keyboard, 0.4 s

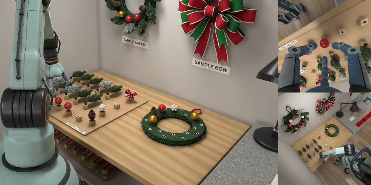R -372 581 1189, 5 100 3, 11 -4 99, 47, tips 0 -32 147, 27 16 147, -27 16 147. Base. Camera 690, 1 43 90, 100 -3 0

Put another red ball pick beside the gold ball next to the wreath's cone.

> d1 f11
